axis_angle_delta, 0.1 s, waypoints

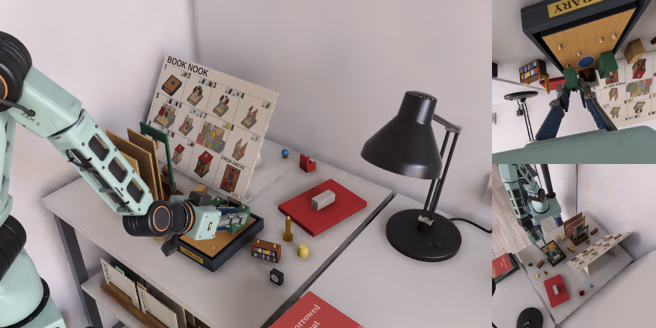R 509 -90 81, 81 21 -55, -25 97 0, 21. Base. Camera 25 -810 817, 48 67 -57, 80 -60 -3

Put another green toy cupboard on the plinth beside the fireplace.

position: -0.1 -0.1 -0.6; rotation: 0.77 0.00 -0.64 0.1; gripper: 0.0
